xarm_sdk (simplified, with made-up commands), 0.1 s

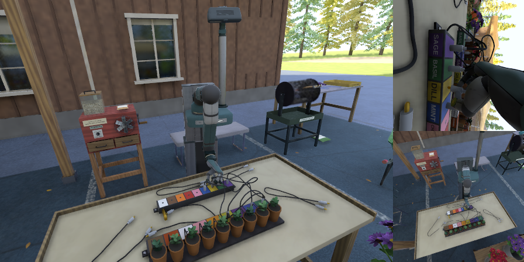R 476 -22 56, 55 -51 -67, 74 66 11, 1, tips 15 35 106, 18 57 109, 7 46 62. Base. Camera 1317 -181 712, -93 10 -37, 13 99 -5
arm.set_servo_cartesian([476.0, -22.4, 55.6, 171.0, 47.4, 125.1])
arm.set_gripper_position(13)
arm.move_thumb(15.3, 34.6, 106.5)
arm.move_index(18.4, 56.6, 108.6)
arm.move_middle(6.6, 45.6, 62.4)
base.move(0.0, 0.0, 0.0)

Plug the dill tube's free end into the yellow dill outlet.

arm.set_servo_cartesian([470.3, -18.7, 52.5, 171.5, 47.7, 125.8])
arm.set_gripper_position(0)
arm.move_thumb(20.6, 56.9, 92.0)
arm.move_index(23.4, 35.7, 92.7)
arm.move_middle(6.6, 45.6, 62.5)
base.move(-0.1, 0.0, 0.0)
